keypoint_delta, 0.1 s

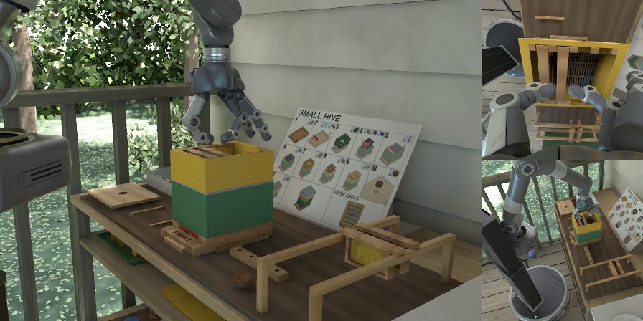R -53 209 1083, -1 100 -1, 80 1 60, 19, tips 0 -23 158, 30 117 163, 0 20 160, -30 117 163. Base. Camera 445, 0 23 97, 100 0 0

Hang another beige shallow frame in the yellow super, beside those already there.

R517490484504500503496500497t500500500i500506495m500500500r500506495 B500500500
